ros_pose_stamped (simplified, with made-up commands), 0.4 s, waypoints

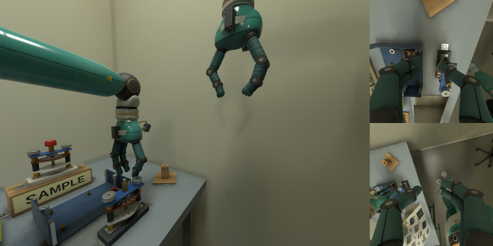R 424 -206 321, 0 1 -100, -83 -55 0, 39, tips 0 -29 146, 12 28 146, -12 28 147. L 565 25 103, 0 1 -100, -73 -68 0, 34, tips 0 23 144, 12 -28 146, -12 -28 147. Base. Camera 196 -27 277, 95 -29 -11, -29 -96 0
right_pose: {position: {x: 0.4236, y: -0.2056, z: 0.3214}, orientation: {x: -0.882, y: 0.472, z: 0.003, w: 0.004}}
right_gripper: {position: 0.0395}
right_thumb: {thumb_x: 0.0000, thumb_y: -0.0287, thumb_z: 0.1458}
right_index: {index_x: 0.0115, index_y: 0.0279, index_z: 0.1464}
right_middle: {middle_x: -0.0115, middle_y: 0.0278, middle_z: 0.1470}
left_pose: {position: {x: 0.5648, y: 0.0253, z: 0.1031}, orientation: {x: -0.917, y: 0.400, z: 0.002, w: 0.003}}
left_gripper: {position: 0.0342}
left_thumb: {thumb_x: 0.0000, thumb_y: 0.0231, thumb_z: 0.1440}
left_index: {index_x: 0.0115, index_y: -0.0283, index_z: 0.1464}
left_middle: {middle_x: -0.0115, middle_y: -0.0279, middle_z: 0.1467}
base: {forward: 0.0000, left: 0.0000, turn_left: 0.000}

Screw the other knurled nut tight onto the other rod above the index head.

right_pose: {position: {x: 0.4233, y: -0.2060, z: 0.3213}, orientation: {x: -0.882, y: 0.472, z: 0.003, w: 0.004}}
right_index: {index_x: 0.0115, index_y: 0.0279, index_z: 0.1463}
right_middle: {middle_x: -0.0115, middle_y: 0.0270, middle_z: 0.1469}
left_pose: {position: {x: 0.5581, y: 0.0129, z: 0.1021}, orientation: {x: -0.916, y: 0.401, z: 0.002, w: 0.002}}
left_gripper: {position: 0.0493}
left_thumb: {thumb_x: 0.0000, thumb_y: 0.0389, thumb_z: 0.1469}
left_index: {index_x: 0.0115, index_y: -0.0284, index_z: 0.1464}
left_middle: {middle_x: -0.0115, middle_y: -0.0277, middle_z: 0.1466}
base: {forward: -0.0001, left: -0.0001, turn_left: 0.000}
